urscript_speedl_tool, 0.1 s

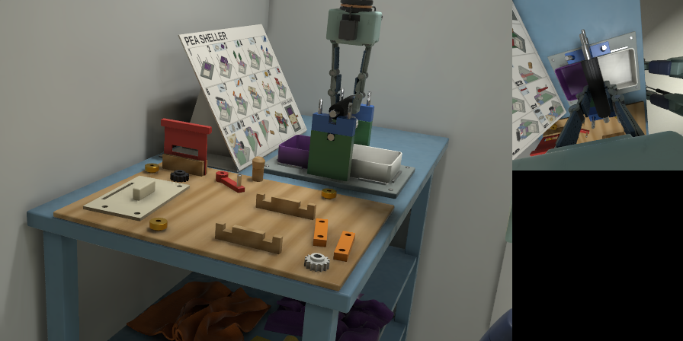R 201 248 1266, 0 100 -1, 92 0 -40, 30. Base. Camera 1262, 2 31 95, 100 -6 0

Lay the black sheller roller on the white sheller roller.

speedl(in_tool([0.001, 0.000, 0.022, 0.00, 0.00, 0.00]), a=5)
rq_move(255)
set_base([0.000, 0.000, 0.00])
